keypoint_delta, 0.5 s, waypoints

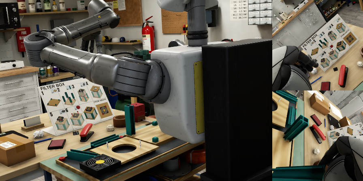R 100 382 1846, 0 98 20, -98 4 -19, 11, tips 15 32 133, 16 70 135, 7 48 68, -12 47 60. L -197 167 1587, 0 100 0, 56 0 -83, 104, tips 9 10 133, 25 -112 135, 6 -113 135, -11 -113 131. Base. Camera 617, -1 21 98, 100 7 0

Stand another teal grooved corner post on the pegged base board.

R492531462444482549469480544t504528489i505472489m500499501r500499500 L500500500
